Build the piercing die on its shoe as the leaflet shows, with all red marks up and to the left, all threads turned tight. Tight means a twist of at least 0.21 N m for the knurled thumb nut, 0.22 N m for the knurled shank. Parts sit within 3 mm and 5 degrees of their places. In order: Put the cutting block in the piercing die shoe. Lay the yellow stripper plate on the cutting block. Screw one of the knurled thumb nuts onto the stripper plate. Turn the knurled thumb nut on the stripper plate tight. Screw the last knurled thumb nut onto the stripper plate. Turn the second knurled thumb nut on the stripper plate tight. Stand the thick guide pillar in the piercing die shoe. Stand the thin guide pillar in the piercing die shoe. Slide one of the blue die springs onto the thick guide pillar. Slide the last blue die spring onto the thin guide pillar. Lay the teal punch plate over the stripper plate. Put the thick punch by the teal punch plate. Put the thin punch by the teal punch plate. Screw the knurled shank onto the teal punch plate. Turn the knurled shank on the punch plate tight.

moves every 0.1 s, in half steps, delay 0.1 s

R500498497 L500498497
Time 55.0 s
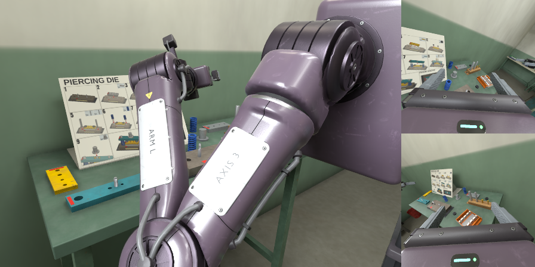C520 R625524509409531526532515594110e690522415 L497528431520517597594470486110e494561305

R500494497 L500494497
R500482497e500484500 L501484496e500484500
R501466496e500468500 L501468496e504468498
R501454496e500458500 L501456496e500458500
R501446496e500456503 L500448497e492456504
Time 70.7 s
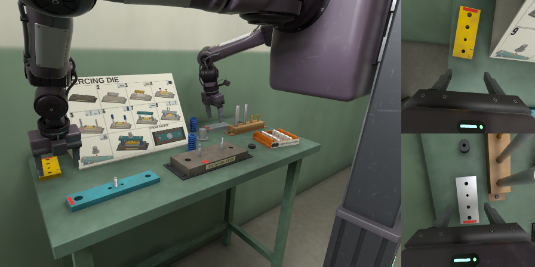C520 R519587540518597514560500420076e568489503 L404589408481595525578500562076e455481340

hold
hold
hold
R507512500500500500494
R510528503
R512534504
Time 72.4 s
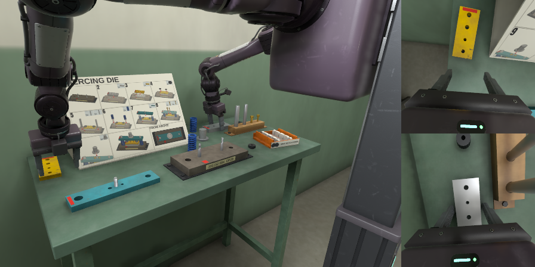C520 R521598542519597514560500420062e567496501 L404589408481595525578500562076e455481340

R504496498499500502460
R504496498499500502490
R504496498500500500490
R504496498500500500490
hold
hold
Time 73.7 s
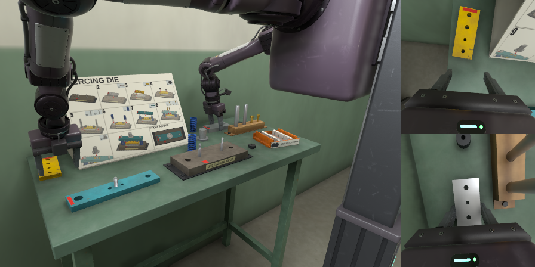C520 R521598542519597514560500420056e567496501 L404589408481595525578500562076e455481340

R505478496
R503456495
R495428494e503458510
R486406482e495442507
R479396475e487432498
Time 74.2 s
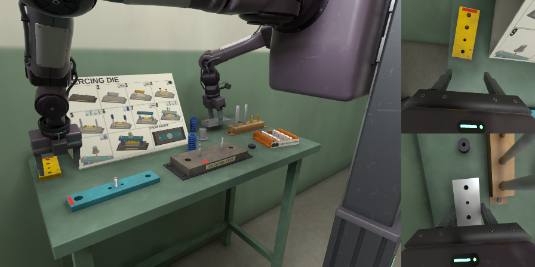C520 R520588541518597513560500420056e569490504 L404589408481595524578500562076e455481339

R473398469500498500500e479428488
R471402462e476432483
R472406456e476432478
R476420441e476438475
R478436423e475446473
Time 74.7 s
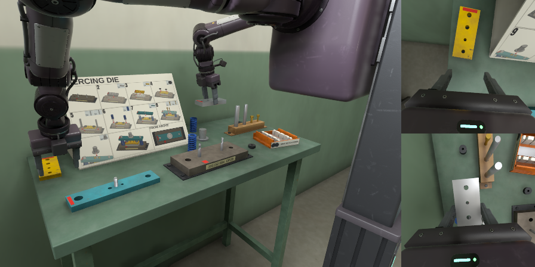C520 R511561529518597513560500420056e566467501 L404589408481595525578500562076e455481339

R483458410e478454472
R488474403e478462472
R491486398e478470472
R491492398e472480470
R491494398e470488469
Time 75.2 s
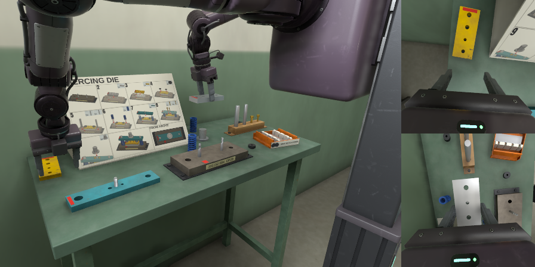C520 R506556502518597514560500420056e562456495 L404589408481595525578500562076e455481340

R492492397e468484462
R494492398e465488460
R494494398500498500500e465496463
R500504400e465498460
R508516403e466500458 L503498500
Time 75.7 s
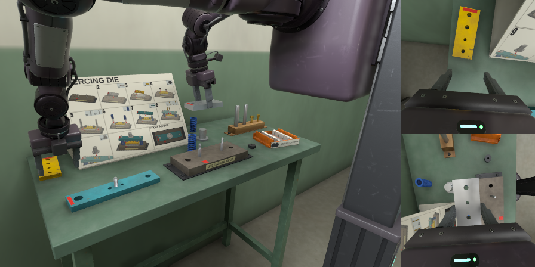C520 R504556477518597514561500421056e556454488 L404589408481595525578500562076e455481339

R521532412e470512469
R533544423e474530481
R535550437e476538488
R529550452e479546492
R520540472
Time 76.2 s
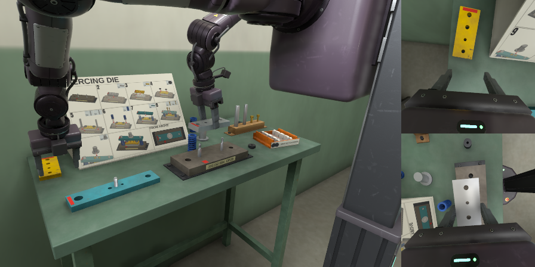C520 R510569455518597514561500421056e549459482 L404589408481595525578500562076e455481340

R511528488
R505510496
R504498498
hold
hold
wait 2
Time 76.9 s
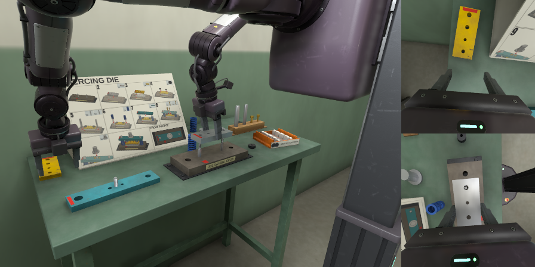C520 R512575452518597514561500421056e547465481 L404589408481595525578500562076e455481340

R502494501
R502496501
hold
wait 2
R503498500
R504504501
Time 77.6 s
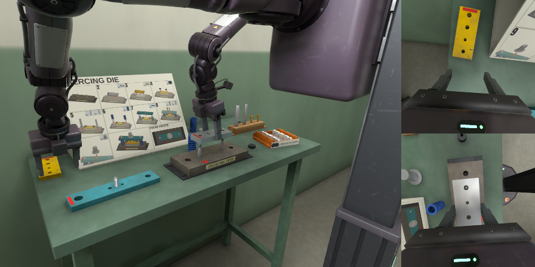C520 R511576453518597514561500421056e547465481 L404589408481595525578500562076e455481340

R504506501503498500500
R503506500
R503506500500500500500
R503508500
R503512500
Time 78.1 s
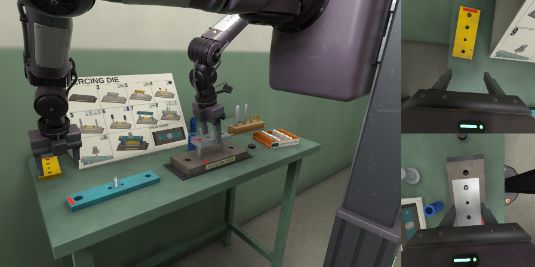C520 R512579453518597515562500421056e546468480 L404589408481595525578500562076e455481340

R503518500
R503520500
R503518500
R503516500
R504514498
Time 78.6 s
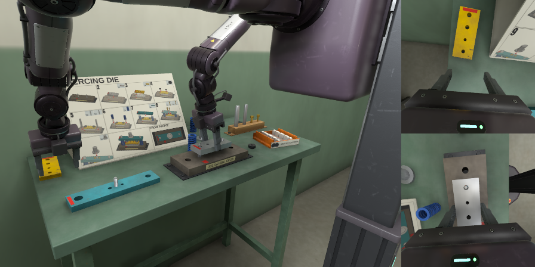C520 R512586453518597514561500421056e544472480 L404589408481595525578500562076e455481340

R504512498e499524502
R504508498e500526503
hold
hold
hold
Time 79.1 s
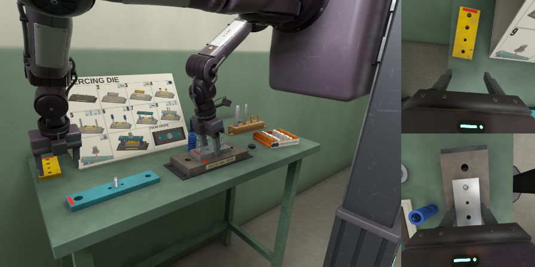C520 R512590453518597514561500421056e544477480 L404589408481595525578500562076e455481340

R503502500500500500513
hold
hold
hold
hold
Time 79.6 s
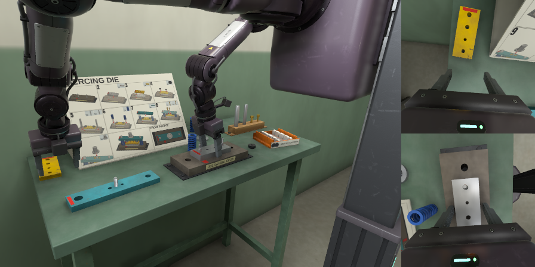C520 R511591453519597514561500421069e544478480 L404589408481595525578500562076e455481340

R504498501
R504488498 L499488504
R499470494 L490474510502502504500
R496456495500494500491 L474466526504506505500
R497446498501484498500 L455464542507508505500
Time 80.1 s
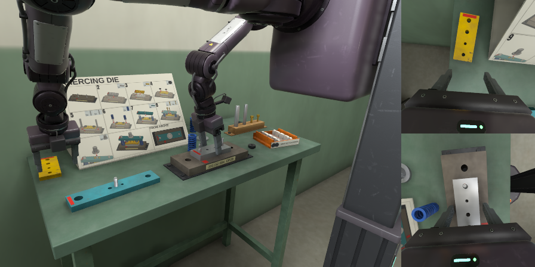C520 R511587452518597514562500421069e545476480 L402586410480594526579500561076e455480340

R510446510501476498500 L443478556510508507500
R534452532501468498500 L442508557510508507500
R553458550503466500500e536446533 L455528546507506507500
R559462554503464500500 L474528530505504506500
R563462552502464497500 L488518514
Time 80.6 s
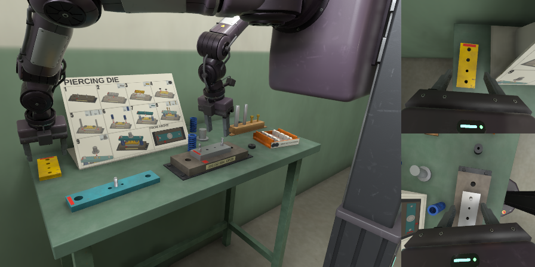C520 R520573461514597521583501444060e553460487 L387587424477591534583500555076e452485355

R563464552502464497500
R562470554504464498500
R562474554503464500500
R564474555503464500500e567462530
R564476558504464498500e572462527
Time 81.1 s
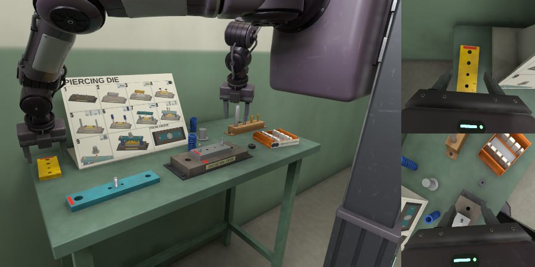C520 R535565475507596527596501473060e566451496 L386588424476591535583500555076e452486356

R563478557503464500500e587482537 L504498501500502500500
R563476557503466500500e606506548
R564478558503464500500e624520546 L503496500
R566482556503464500500e635522534
R566484556504464501500e652538524
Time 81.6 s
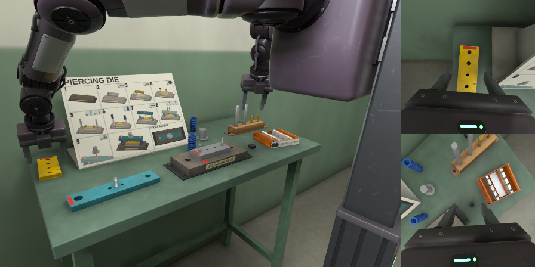C520 R554558493496595531599500511060e603449509 L386588424477591535584500555076e452486357

R564486555504464501500e661550509
R562490554504466501500e662554485
R559492552504466501500
R552494541503472500500
R536496528502480501500
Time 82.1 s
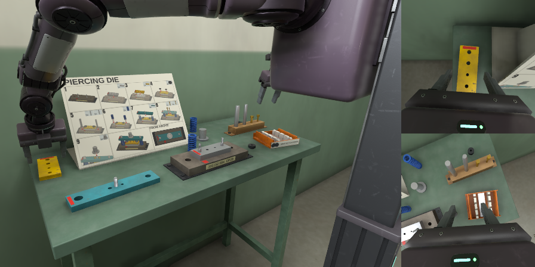C520 R568556506486594531592501539060e640463506 L387588424477591535584500555076e452486357

R522500518502486501500
R511500508501494498500
hold
hold
hold
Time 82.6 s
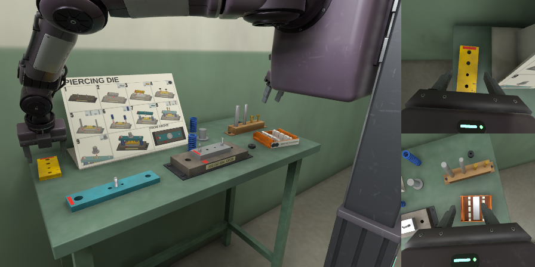C520 R572556509484594530588500547060e655475499 L386588425477591535584500555076e452486357

hold
hold
L504496498
hold
hold
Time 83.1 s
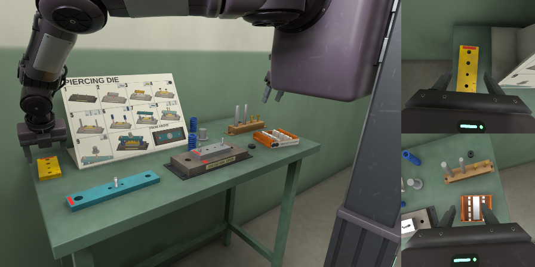C520 R572556509484594530588500547060e654475499 L387588424477591535584500555076e452486357

R504500498 L498510503502500501494
L494522508
L495528511
L494528513500498500500
L496526509
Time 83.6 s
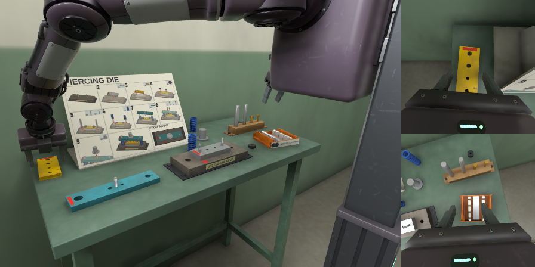C520 R572556509484594530588500547060e655475499 L385593426477590536584500555070e452489360

L498520506
L499510502
hold
hold
L503498500500500500460
L503498500500500500460
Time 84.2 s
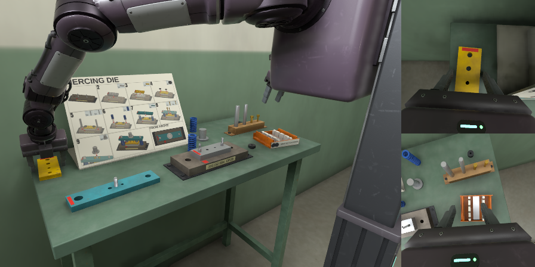C520 R572556509484594530588500547060e655475499 L384597428476591535583500555070e453493365

L504498498500500500460
hold
L501496498500500500460
L503496500500500500490
L503496500500500500490
L503496500500500500490
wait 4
L501478498500498500500
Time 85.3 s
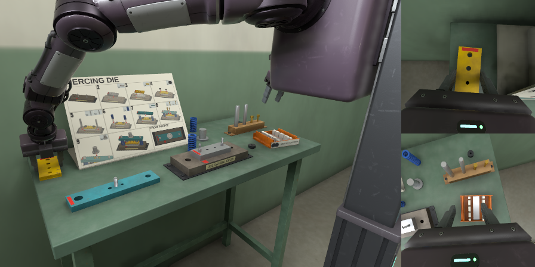C520 R572556509484594530588500547060e655475499 L384597428477591535583500555056e453493365

L502456497500494500500
L510428490502484501500
L527410480502476501500
L537398472502472501500
L545400471500468500500
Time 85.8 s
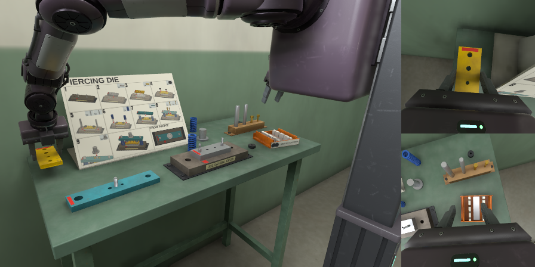C520 R572556509484594530588500547060e655475499 L386585426472591532576500564056e452484355

L559410476500466500500e511464446
L574422486500466500500e510474458
L589446499500466500500e505486479
L602466509500466500500e500488500
L606482516500468500500
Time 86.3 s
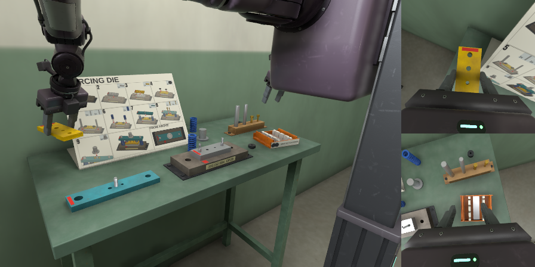C520 R572556509484594530588500547060e655475499 L407563421463591520549501587056e455475339

L608492520500470500500
L610498522500470500500
L610498522501470498500
L611496523501470498500e488484590
L613496521500468500500e495464611
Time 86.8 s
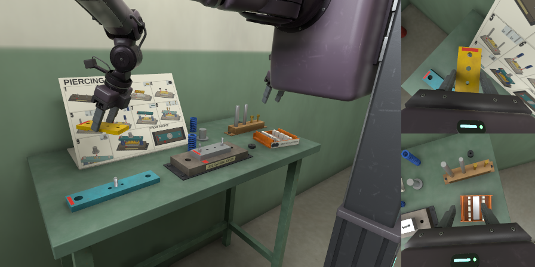C520 R572556509484594530588500547060e655475499 L433562426459591510525500597056e453475349

L610496522500470500500e507448625
L611496520500470500500e523442634
L610496517500470500500e539444635
L610498517498470499500e553450633
Re496500502 L608500520498468499500e568456629
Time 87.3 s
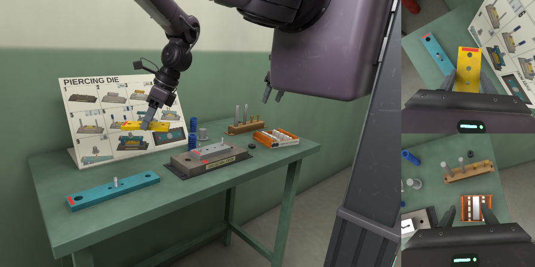C520 R572556509484594530588500547060e655475499 L463562432458591498495500600056e457461381

L607502525500468500500e582460622
L606508531500470500500e592470612
L601512537500470500500e602480602
L595518546500468500500e597502588
L589524551500470500500e580528574
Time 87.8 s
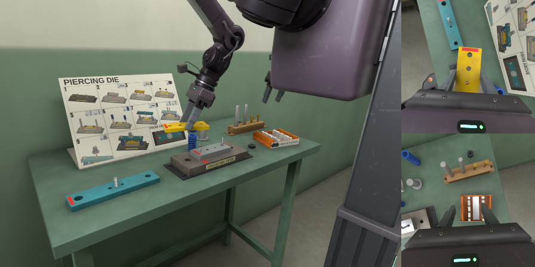C520 R573556509484594530588500547060e655475499 L491564440460590485466500594056e479452413

L581530548501470498500
L565532539501472498500
L539530521500476500500
L517526504500484500500
L504514498500492500500
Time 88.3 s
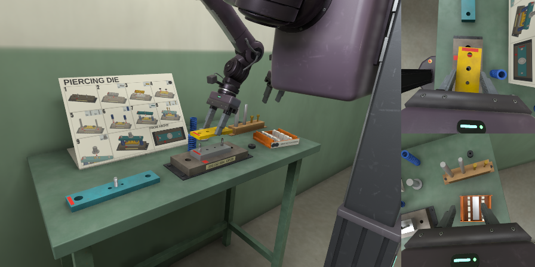C520 R573556510484594530588500547060e654475499 L510573452466590474441501581056e495463428

hold
hold
hold
hold
R500498497
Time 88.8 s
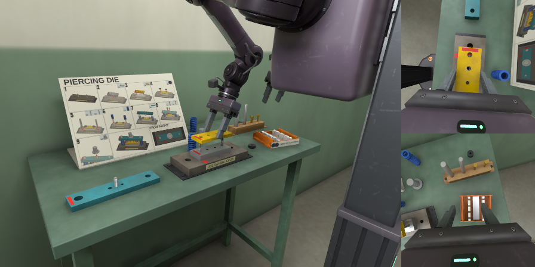C520 R573556509484594530588500547060e654475499 L511575452467590473438501579056e496465429

L498496496
hold
L499496494
L501496496
hold
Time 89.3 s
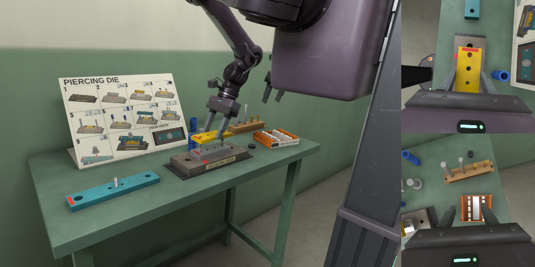C520 R572556509484594530588500547060e654475499 L510575452467590473439501579056e495465429

hold
L500502497502500501500
L498508496
L498510496
L500512497
L501514498
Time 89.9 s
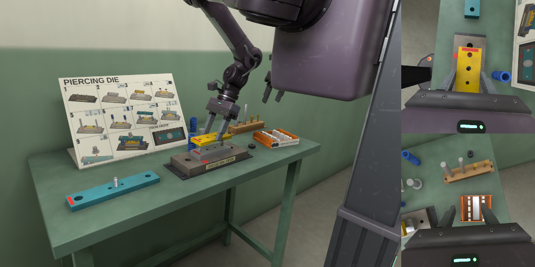C520 R573556509484594530588500547060e654475499 L510577452467591474439500579056e495466429

L501514498
L500518497
L501520496
L502516497
L500512497
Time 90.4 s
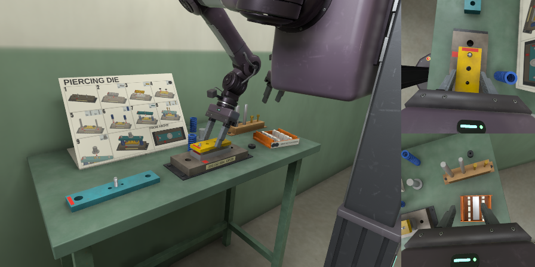C520 R573556509484594530588500547060e654475499 L510583452466591474439500579056e496471430

L500506497
hold
hold
hold
L500502497500498500513
hold
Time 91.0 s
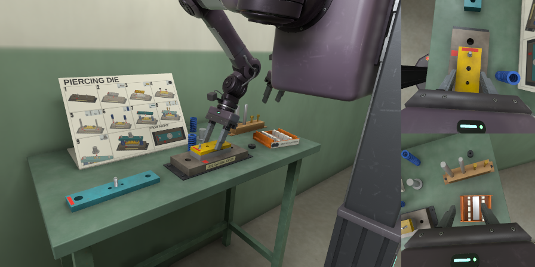C520 R573556509484594530588500547060e654475499 L510585452466590474439500579056e497472430

hold
hold
L500500497
hold
R497502490498496499490 L504490498
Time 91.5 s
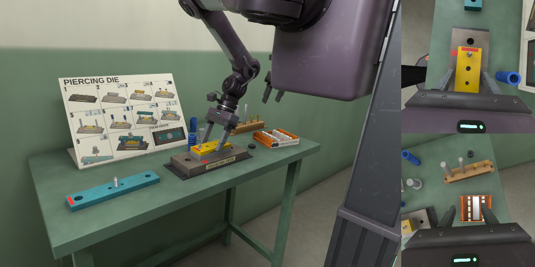C520 R573556509484594530588500547060e654475499 L510586452467590473438500578069e497472431

R488510482497488498500 L510474503502502501500
R478520472493478495500e476494517 L507462505502510501491e510466500
R472530463492470494500e467496523 L499454502501522498500
R468536458490466493500e456494528 L479454488501530498500
R467536460490466493500e450498529 L453458469501534498500
